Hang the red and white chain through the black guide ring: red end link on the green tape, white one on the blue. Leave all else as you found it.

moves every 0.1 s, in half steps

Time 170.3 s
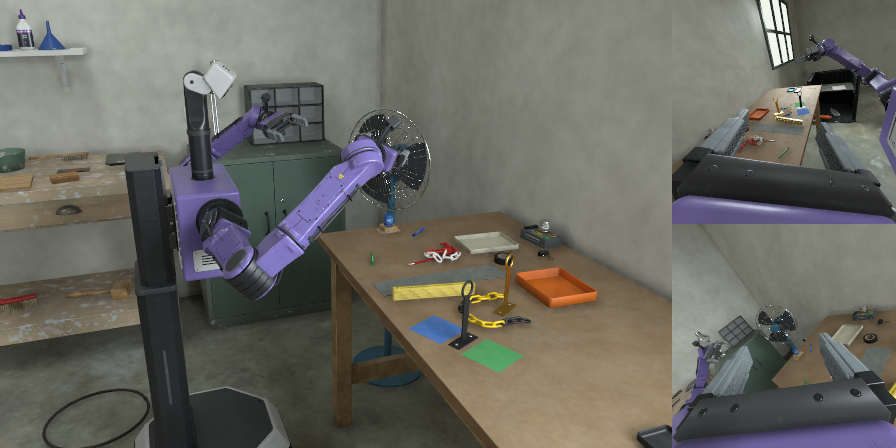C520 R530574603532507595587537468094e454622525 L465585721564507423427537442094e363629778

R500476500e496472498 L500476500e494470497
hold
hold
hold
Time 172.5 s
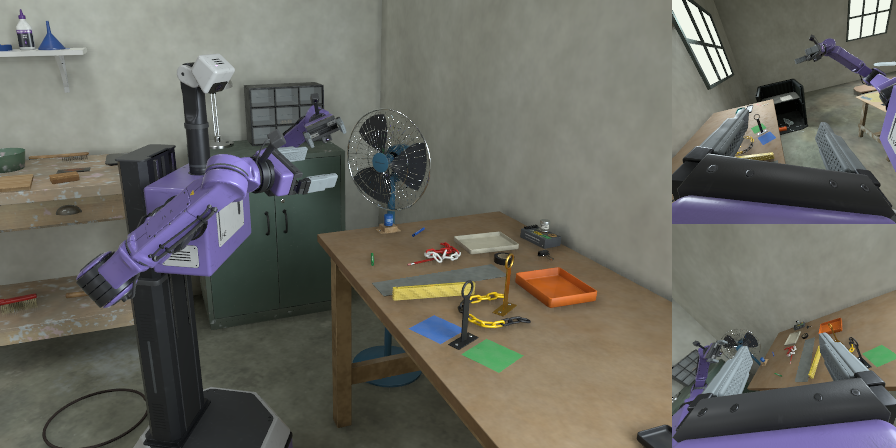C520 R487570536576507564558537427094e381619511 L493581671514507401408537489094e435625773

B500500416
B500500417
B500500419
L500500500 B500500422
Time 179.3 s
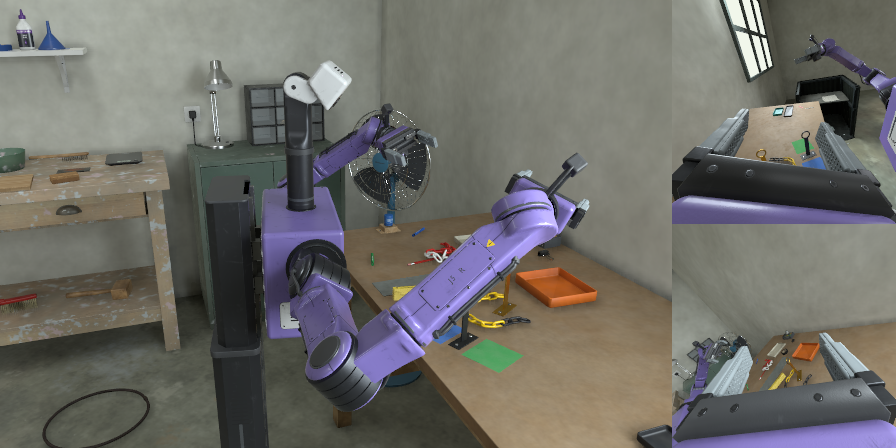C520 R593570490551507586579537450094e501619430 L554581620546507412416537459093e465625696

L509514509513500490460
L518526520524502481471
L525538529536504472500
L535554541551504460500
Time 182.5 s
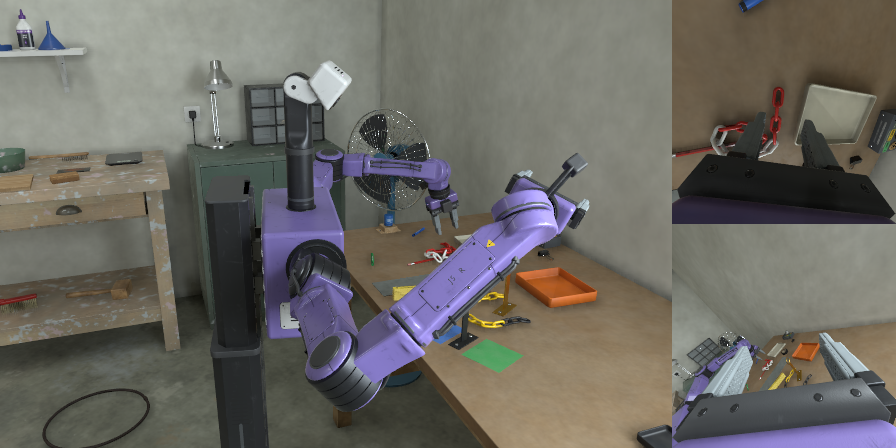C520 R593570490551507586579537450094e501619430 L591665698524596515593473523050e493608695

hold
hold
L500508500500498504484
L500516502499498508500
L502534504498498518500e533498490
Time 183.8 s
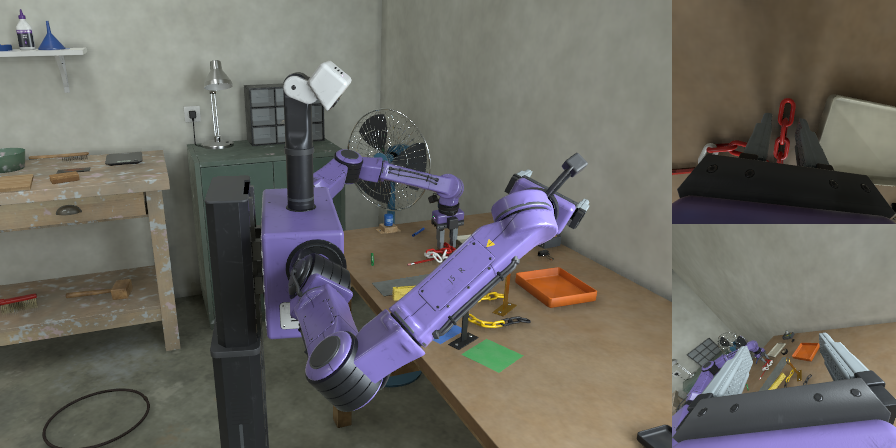C520 R593570490551507586579537450094e501619430 L591681699503599514597493525034e507608690

L500504500500500500500
hold
hold
R500500500500500500466 L500502500500500500466
hold
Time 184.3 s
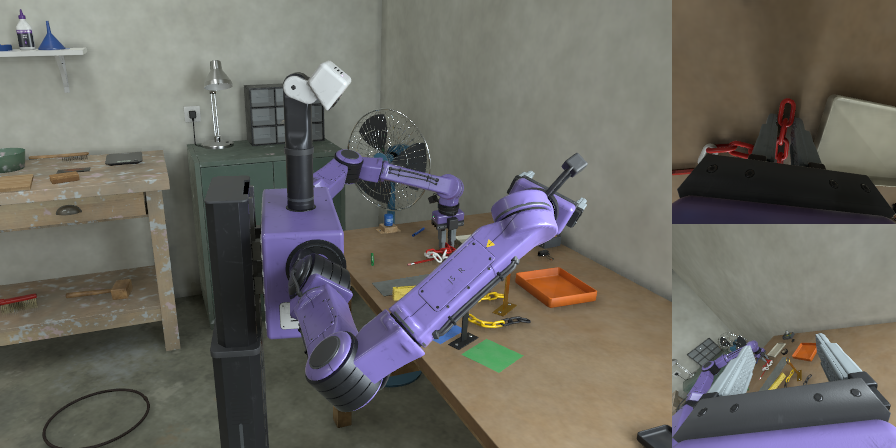C520 R593570490551507586579537450070e501619430 L591681699503599514597493525020e507608690

hold
hold
L500498500
L500490498
L503476492500502496500
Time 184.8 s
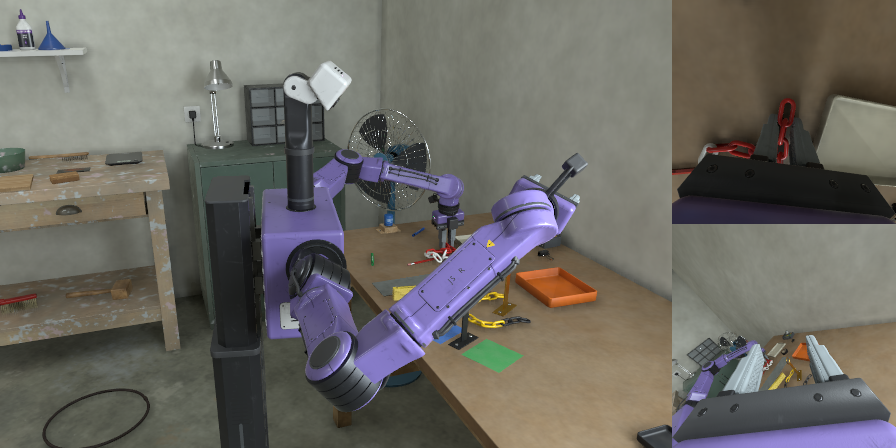C520 R593570490551507586579537450060e501619430 L591680699503599514597493525020e507608690

L506462485501506492500
L509446475504512486500
L510434465504518482500
L509418455506526481500e462494514
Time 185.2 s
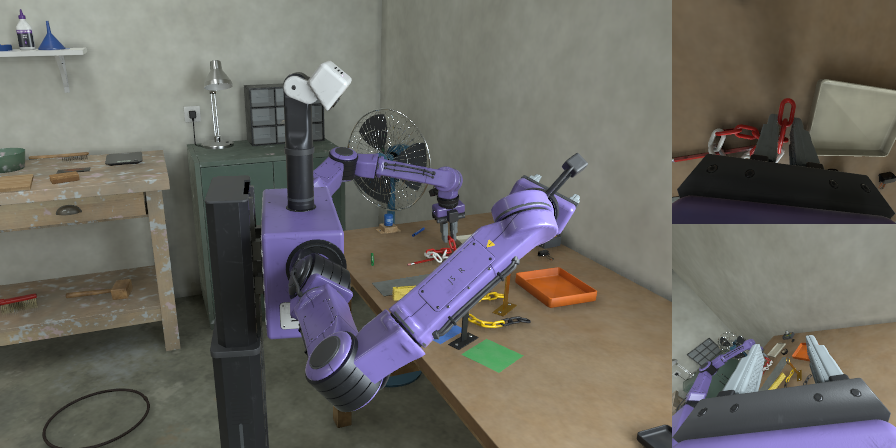C520 R593570490551507586579537450060e501619430 L592672695512598515597485518020e503606691

L508400449506532481500
L502386446508538481500
L497374445510544483500
L488366452514548488500
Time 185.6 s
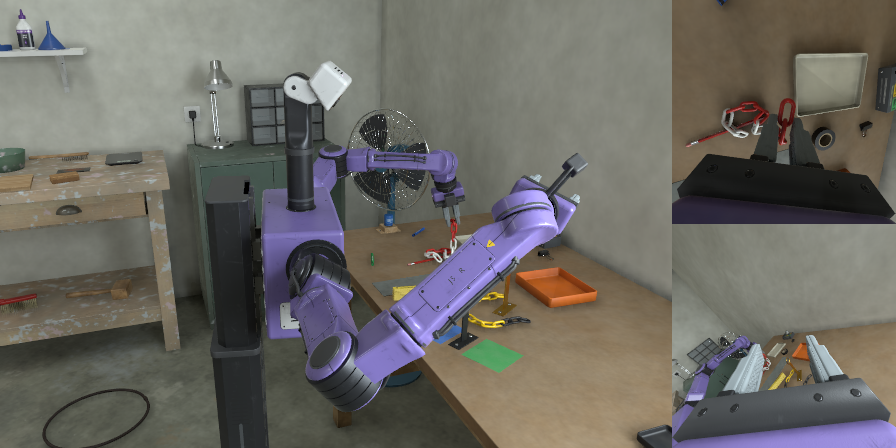C520 R593570490551507586579537450060e501619430 L593653686526595516597475496020e497605693

L478362461515550494500
L469356472516550500500
L462354483516550504500
L459350491517550508500e489470495
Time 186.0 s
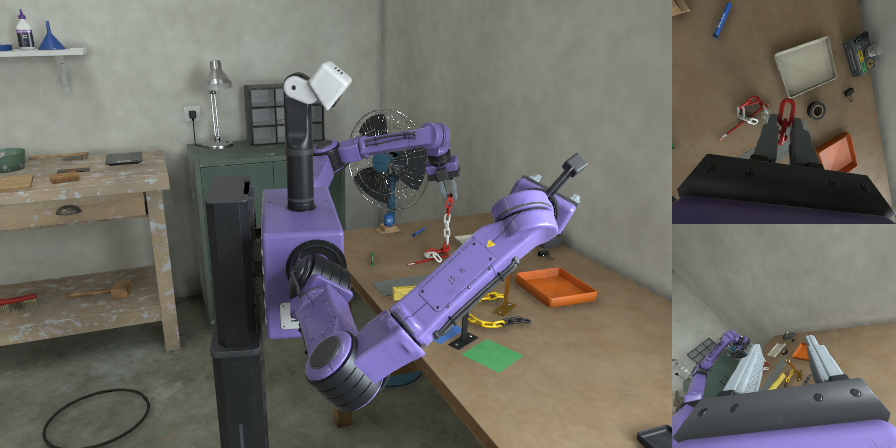C520 R593570490551507586579537450060e501619430 L588630681532593516591475467020e492601693

L458348497519550510500e497464490
L460348495519550510500
L463350492519550508500
L466356480517550508500
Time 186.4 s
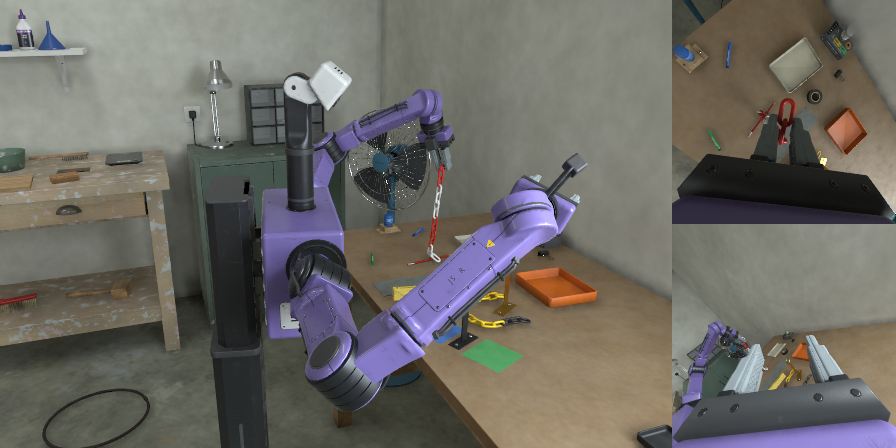C520 R593570490551507586579537450060e501619430 L582608681532593517581483444020e492594691

L468366466515550506500
L470384446515552506500
L471402426514552504500
R500502502500500502500 L471422408510552503500
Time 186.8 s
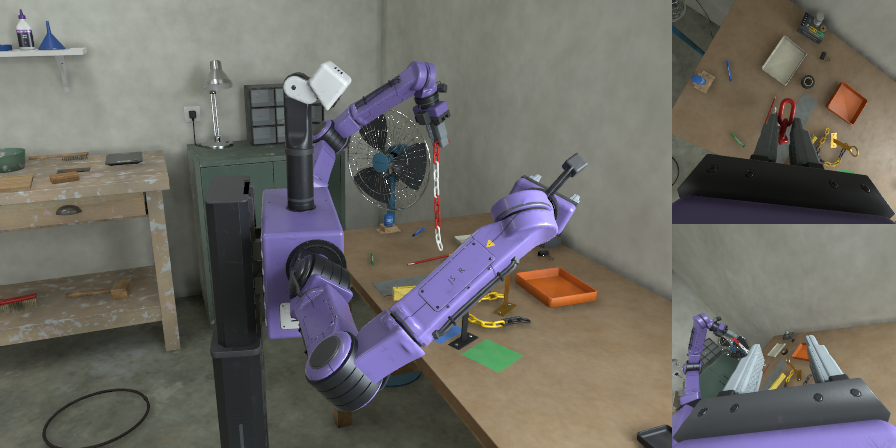C520 R593570490551507586579537450060e501619430 L577586671534593515558492419020e493585687

R502506504499502506500 L469440390508552503500e507464477
R503514510498506514500 L467458373506552503500e509470479
R504522517497510524500 L465474359504552502500e511474479
R505532525496514534500 L462486348502552502500e513472477
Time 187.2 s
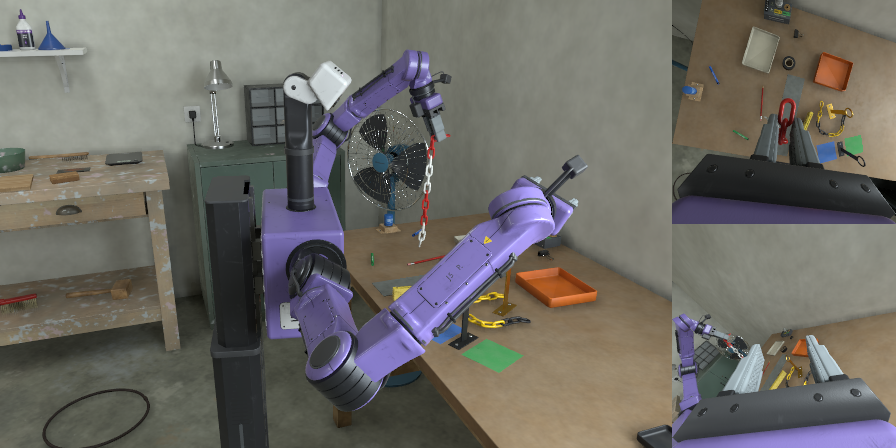C520 R594572491552511584575541448060e501619430 L572580654536593509536495407020e494579683

R508542531493518543500 L461492342502552502500e517472476
R507552539492520553500 L459494340502552502500
R509560545490524563500 L459496340502554502500
R508568551489528571500 L461498342502554504500
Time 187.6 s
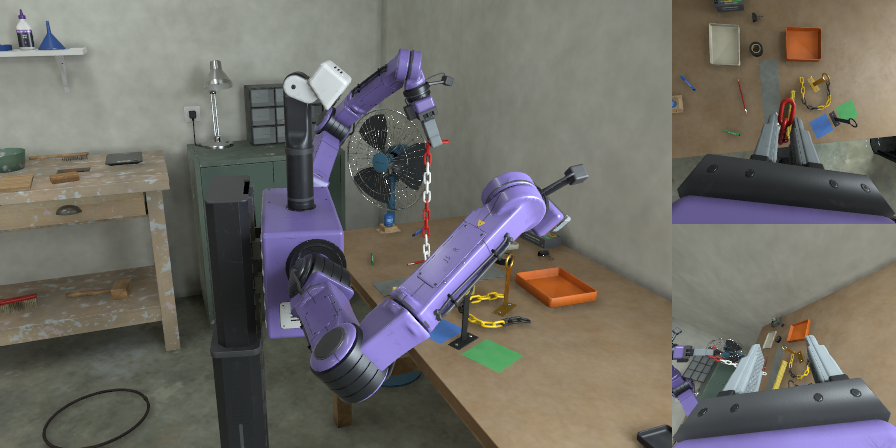C520 R595581498555533577551560438060e503615431 L565578625537593499504498400020e497574678

R507574555489532575500 L460502344502554502500
R507576557487532579500 L463512355502554502500e543480459
R505578557486534581500 L465526369504554502500e546492465
R503578557486534583500 L471544386506554503500
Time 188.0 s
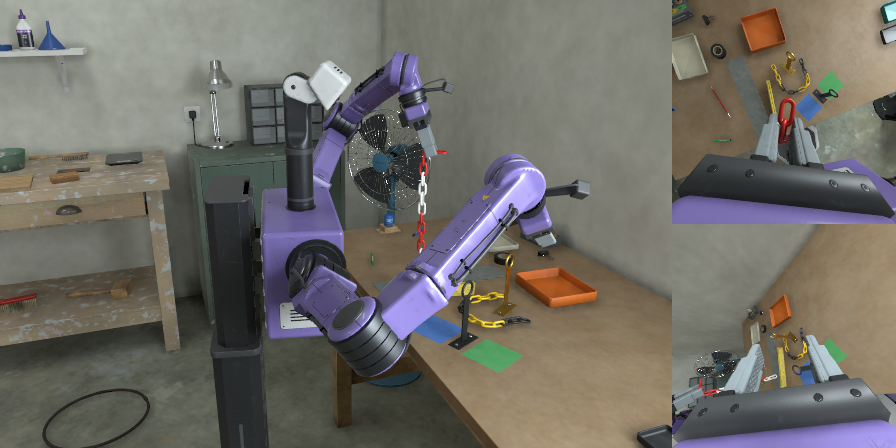C520 R596593507547561564509569428060e510606433 L559580602534594491474501404020e503570672

R503576559488534581500 L477562405508554501500
R501574559488534581500 L483580421508552499500
R499572558488532581500 L490596434508550499500
R495574560488532579500 L498612447508544497500
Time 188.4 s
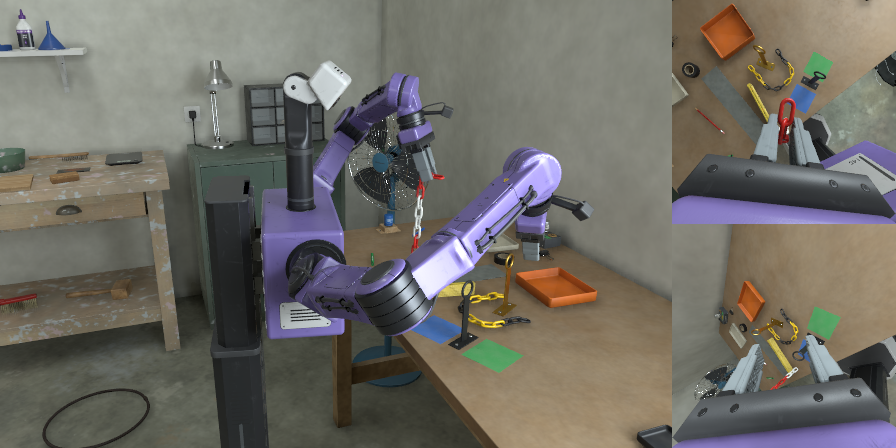C520 R596606517524582553465558426060e520594440 L556593589531594487447506415020e511572669

R493574560489530575500 L505622456507538495500e556556507
R489576559490526567500 L511628459507532495500
R485576557491522559500 L515626456503526494500
R479580556492518549500 L518624450501520492500
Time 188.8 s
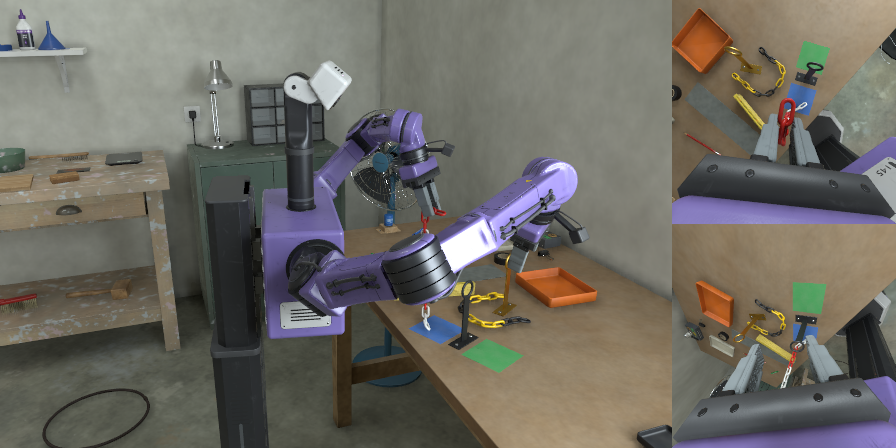C520 R595616525501589546439537430060e530587450 L557611583531594486434510425020e520581669

R475582553493516539500 L521618446499514492500
R472586551497512528500 L521614442497512492500e555552476
R466588548498508518500 L521608442497510492500e556554472
R466584544499504510500 L519602444495508491500
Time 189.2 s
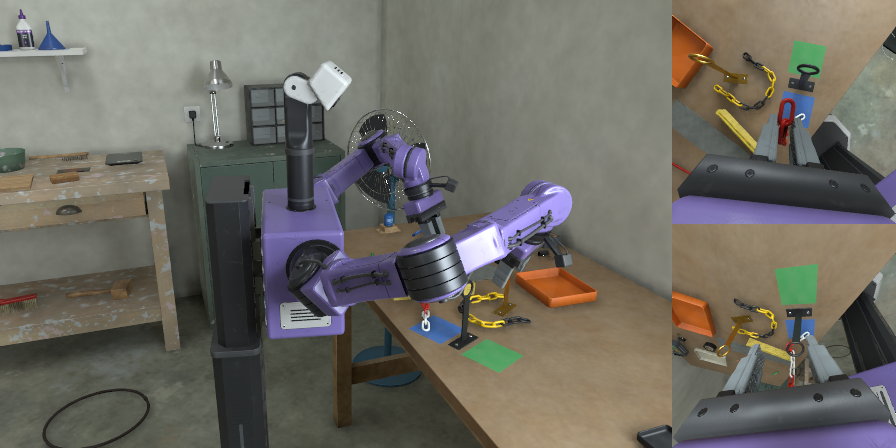C520 R590632535487589544428522434060e535589454 L561632573534592482429513431020e529589666

R467578538 L518592450495506491500
R470566533 L515578456495506493500
R475556527 L512564465497504494500
R479542522 L511550473498504496500
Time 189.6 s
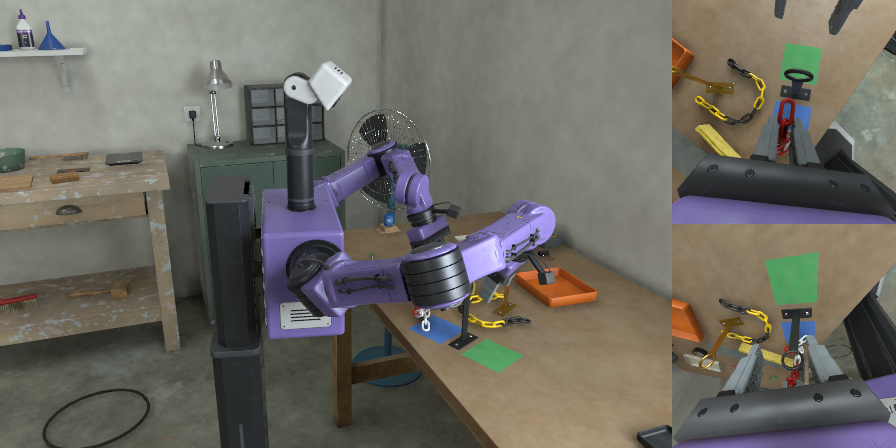C520 R585643540486589544427520434060e537592453 L564645566537591480427514433020e535595661

R486532514 L508536481
R491520509 L506524487498502498500
Le507512495
hold
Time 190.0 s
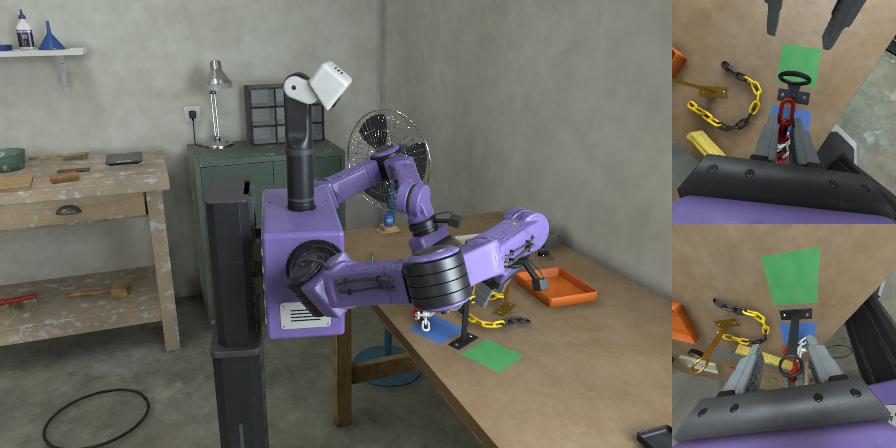C520 R584646542486589544427521434060e538593453 L565649563537590479426515434020e537597659

hold
hold
hold
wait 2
R498502504500500500476 L502500496
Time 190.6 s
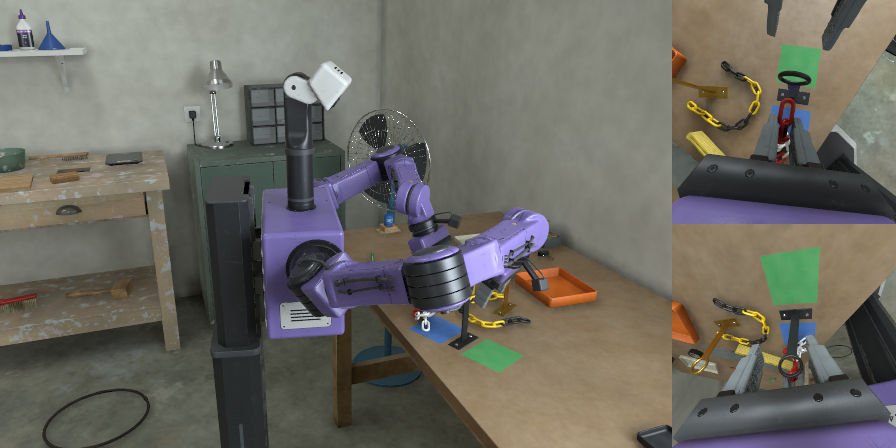C520 R584646542486589544427521435055e538593453 L565649563538590478426515434020e537598659

R493506507 L507502493
R488510515 L512504485
R484512518502500502500 L515506480500498502500
R481512522 L517506476
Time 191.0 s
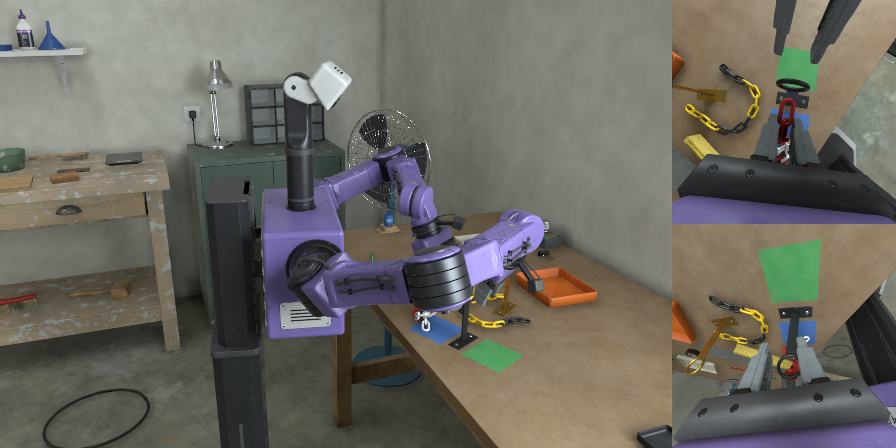C520 R582648544485589544427521435036e538593454 L567650561537590479427514433020e539598657

R481512520 L519502476
R481508520 L519500476
R484504518 L519498478
R486500516 L517498480e511506479
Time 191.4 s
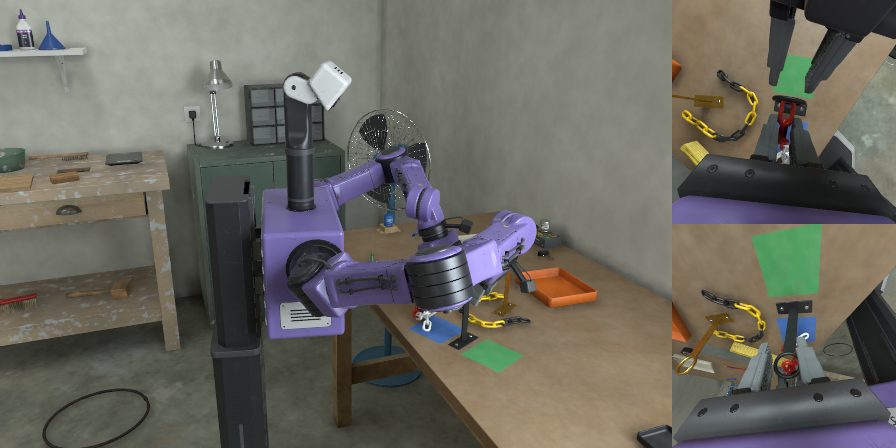C520 R579649547485588544427520435036e539593454 L570650557537591479427514433020e541598653

R488500515 L516496484e510508483
R491500511 L512496487
R491500507 L509498491
L505500495
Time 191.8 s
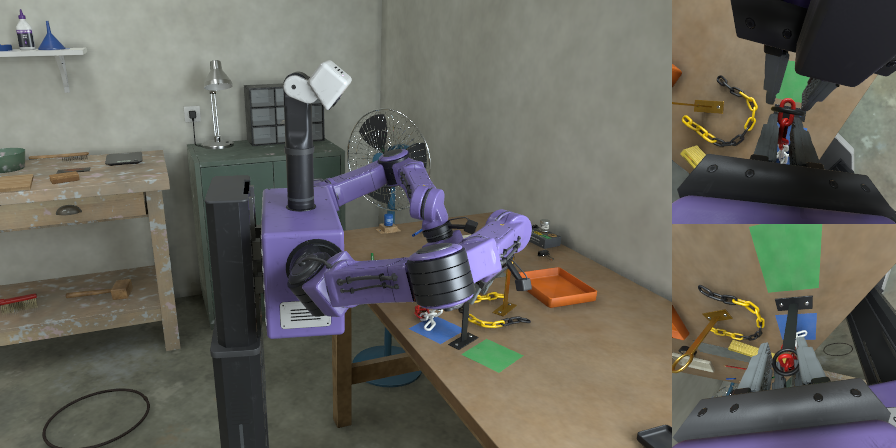C520 R577649549485588544427520435036e539593455 L572649555537590479427514433020e542599650

hold
hold
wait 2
R500498500500500500464
hold
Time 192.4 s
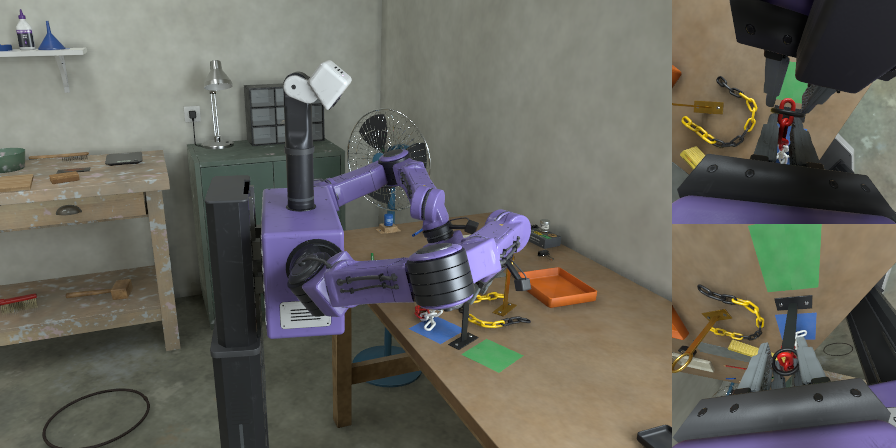C520 R577649549485588544427520435024e539593455 L572650555537590479427514433020e542599650

hold
hold
R500500500
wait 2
L500500500500500500525
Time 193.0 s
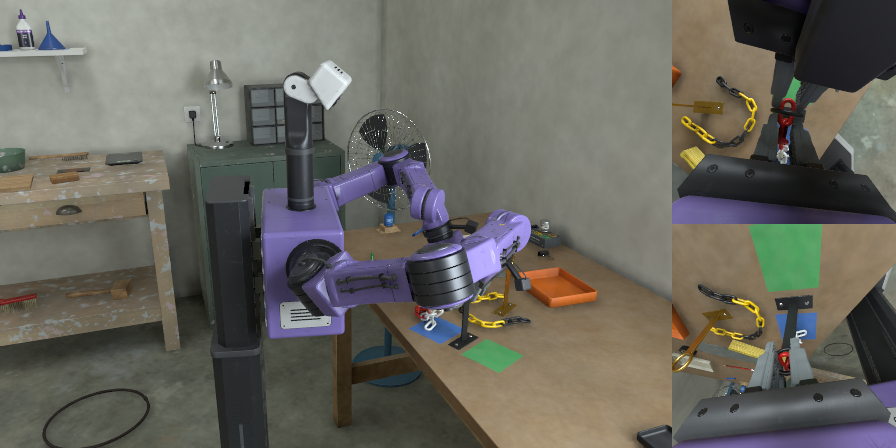C520 R577649549485588544427521435020e539593455 L572650555537590479427514433020e542599650

hold
hold
hold
R502500498 L498496502
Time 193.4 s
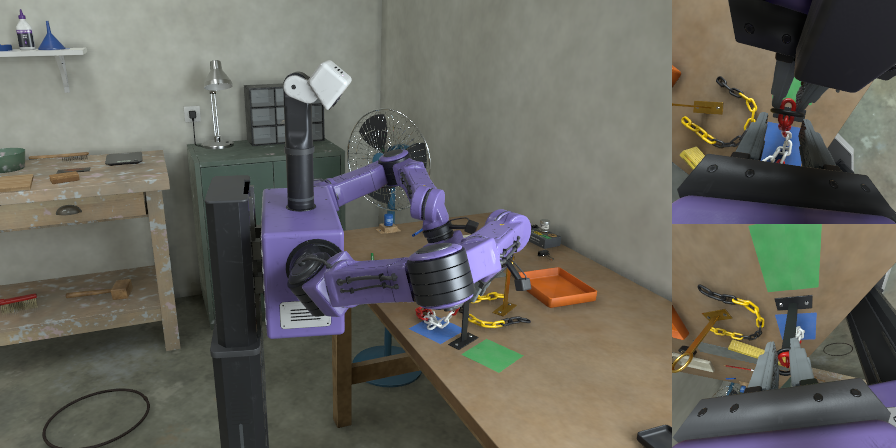C520 R577649549485588544427520435020e539593455 L572650555537590479427514433045e542599650

R505500495 L496490503
R512500487 L491480509
R519500480500500498500 L486468514
R526500471498498498500 L479456524502500500500
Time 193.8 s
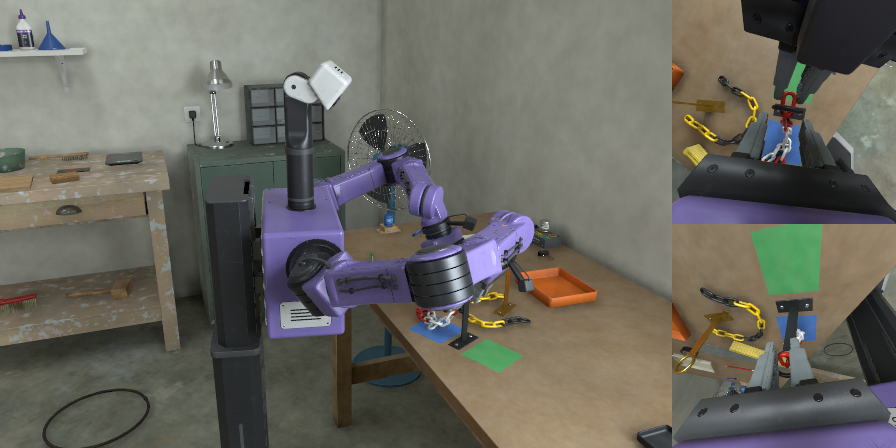C520 R579649547485588544427521435020e539593454 L571647556537590478427514433045e541597651

R533502462 L470444535504500500500
R542504453497500496500 L460434546506500501500e468462532
R549508445495502495500 L449428556508498501500
R554510440493502493500 L442426566512498503500
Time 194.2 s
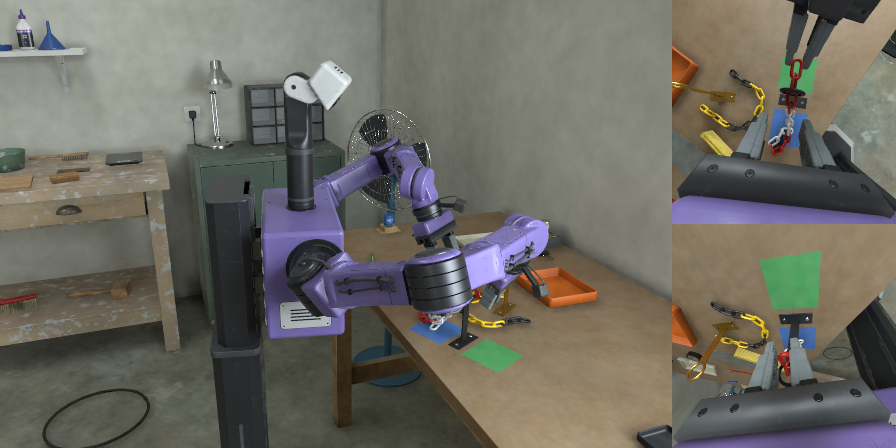C520 R585650540487589543428521434020e538594453 L565637562537591481427516434045e536591657

R554510438491502493500 L435424573514498504500
R556512438491502491500 L435428573516498504500
R556512438491502491500 L440434567514498504500
R558512438491502491500 L451446557514498504500
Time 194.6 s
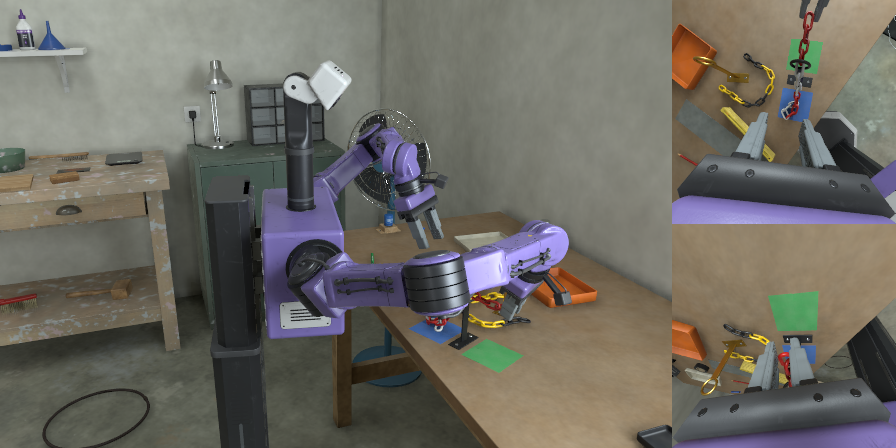C520 R594652530491592539428521434020e537594452 L555625574536592488427519434045e526583664

R558514436491504493500 L463460542
R554516440489504493500 L477474527
R549522445487504490500 L488486515504500502500
R537532458486504486500
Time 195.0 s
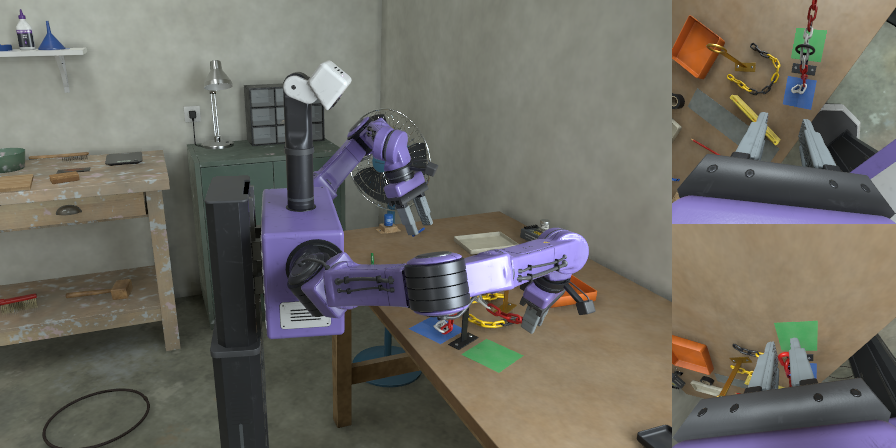C520 R603654520496594534428521434020e538595453 L550620579535593491427521434045e521580667

R523544475482504484500
R505552495480506483500
R484560516478506485500
R465560536481504492500
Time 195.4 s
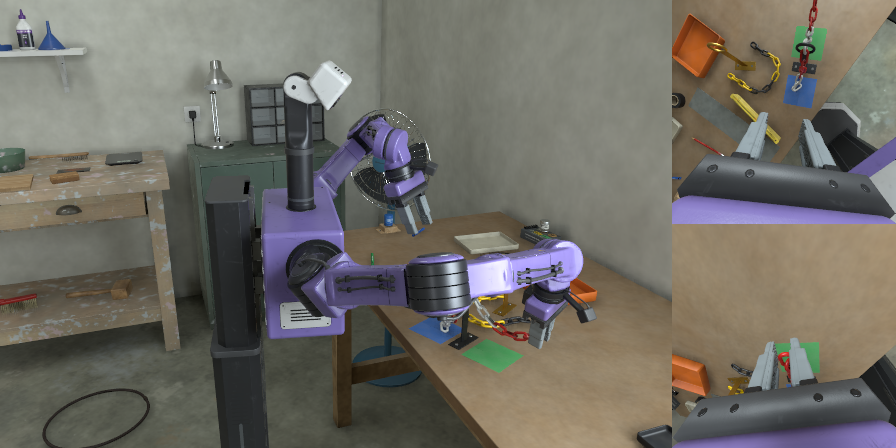C520 R605662518505597524427520434020e538595453 L550620580534594492427521435045e521579667

R452558551484502498500
R447554558487500505500
R446550560491500507500
R451546553493500507500
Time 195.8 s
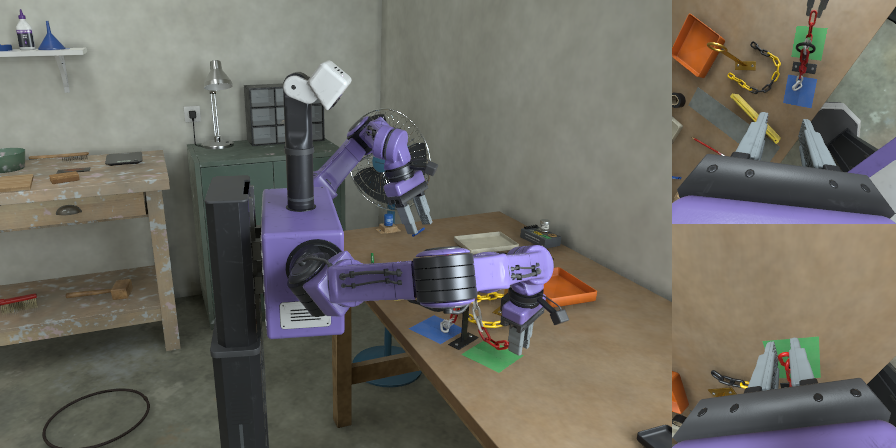C520 R598671525505599516427515433020e542594457 L550620580534594492427521435045e521579667

R461542542495500505500
R472534529
R481526520
R491516511
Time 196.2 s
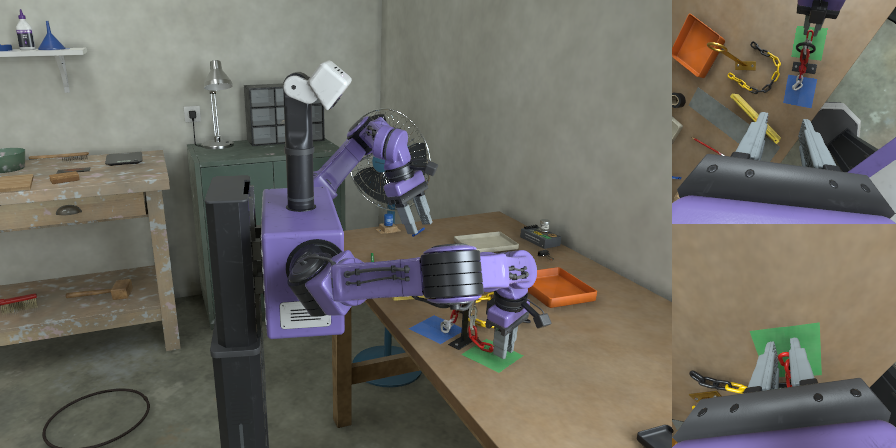C520 R592678532502599513427511433020e545595461 L550620580534594492427521435045e521579667

hold
hold
hold
hold
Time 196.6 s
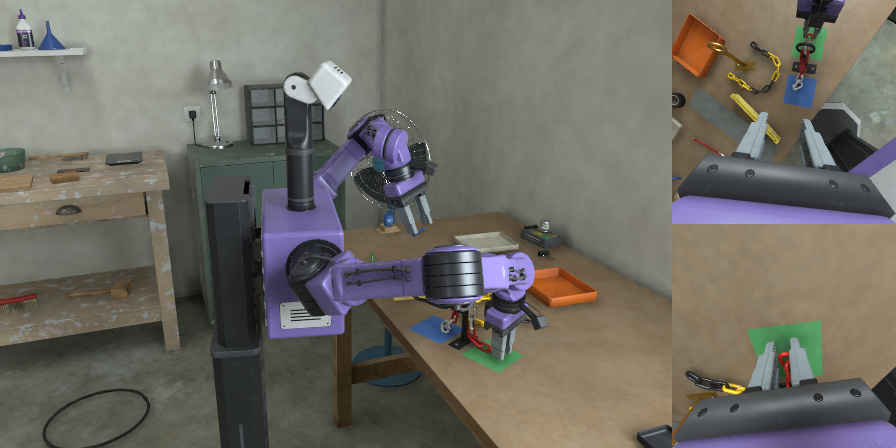C520 R592679533502599514427511433020e545595461 L550620580534594492427521435045e521579667

hold
hold
hold
hold
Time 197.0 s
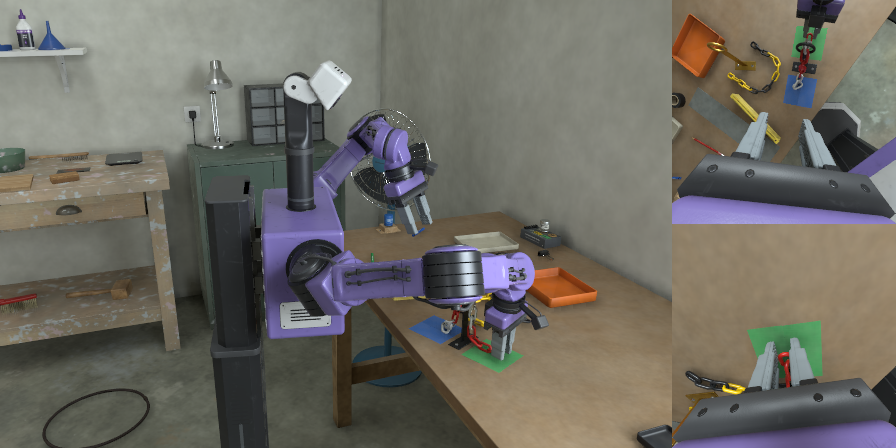C520 R592679533502599514427511433020e545595461 L550620580534594492427521435045e521579667

hold
hold
hold
hold
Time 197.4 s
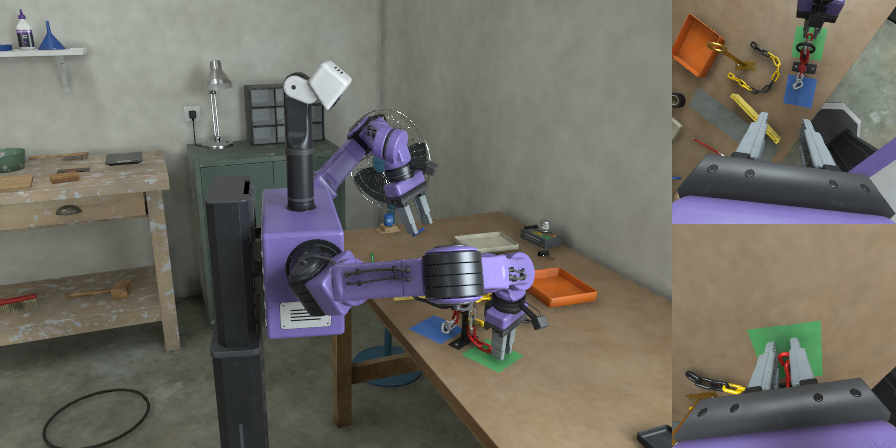C520 R592679533502599514427511433020e545595461 L550620580534594492427521435045e521579667

hold
R498500500500500500520
hold
hold
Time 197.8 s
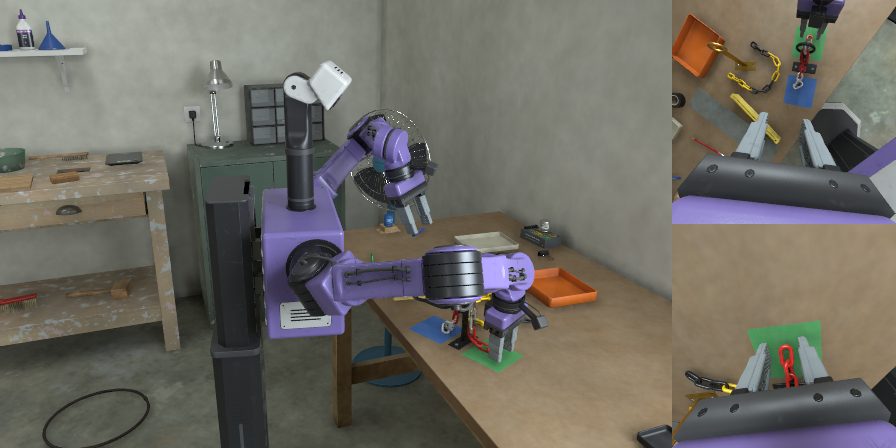C520 R591679533502599514427511433040e545595461 L550620580534594492427521435045e521579667

R500500500
R500498500
R502492498
R504482497
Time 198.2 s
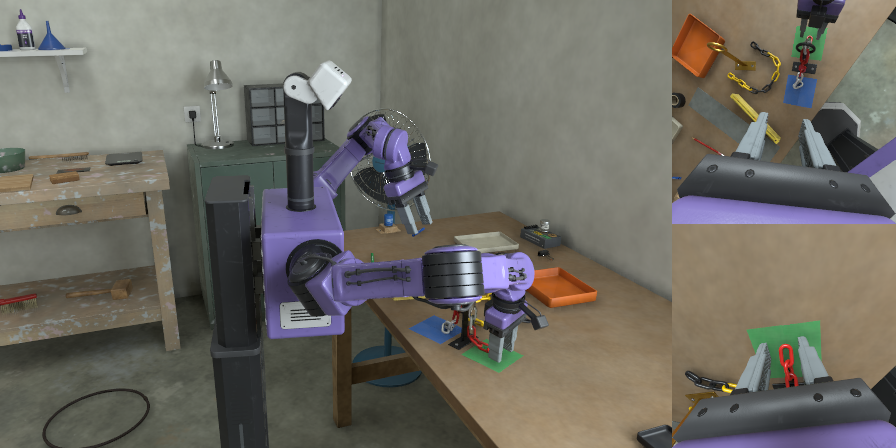C520 R591678533502599514427511433040e545595461 L550620580534594492427521435045e521579667

R509464491
R514446486
R519424480
R521404476
